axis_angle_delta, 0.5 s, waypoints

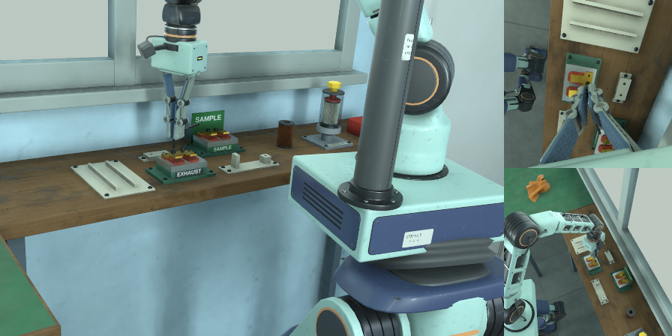R 423 263 95, 0 1 -100, 79 62 1, 4. Camera -705 610 454, 85 -40 -35, -39 -92 8

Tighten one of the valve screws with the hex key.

position: 0.2 0.5 -0.1; rotation: -0.01 0.00 1.00 68.2; gripper: 0.0
